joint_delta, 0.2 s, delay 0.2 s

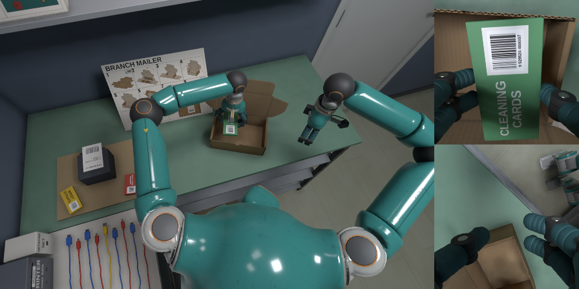R joints 100 65 -61 110 110 -102 -89, 392 -168 265, 0 0 -100, -94 34 0, 31, tips 0 -24 145, 12 23 147, -12 24 147. L joints 98 45 -78 88 98 -88 -30, 491 90 144, 0 0 -100, 5 100 0, 53, tips 0 37 145, 12 -34 147, -12 -32 146. Torso joints 485. Base. Camera -42 102 959, 46 4 -89, 11 -99 1

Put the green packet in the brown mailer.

R501500501501501500501499t500501500i500500500m500500500 L462410473442450551518485t500487497i500510498m500512498
